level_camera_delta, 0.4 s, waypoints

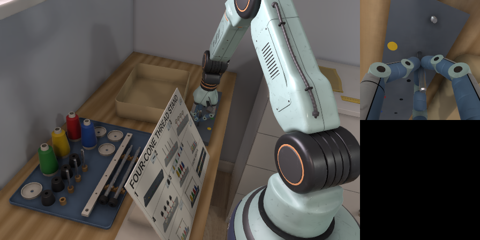R 149 683 902, -5 100 5, -90 -7 43, 5, tips 0 -8 146, 9 5 147, -12 6 146. Base. Camera 751, 6 61 79, 99 -10 0

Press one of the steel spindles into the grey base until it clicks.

R500500500500500500516t500491500i507504500m496502500 B500500500
